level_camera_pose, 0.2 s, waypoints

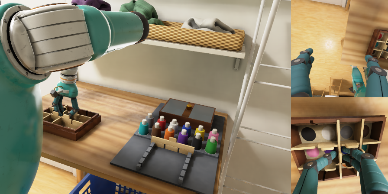R -286 455 858, -11 99 2, -93 -11 35, 14, tips 0 -16 145, 12 15 147, -12 15 147. L -580 289 956, 0 100 0, 96 0 -27, 126, tips 0 75 145, 12 -74 147, -12 -74 147. Base. Camera 498, 3 38 92, 100 -8 0
R428614464489599502407489535014t500500500i500500500m500500500 L355572489500600500596500473126t500500500i500500500m500500500 B500500500

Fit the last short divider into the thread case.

R430607464489599503407489536014
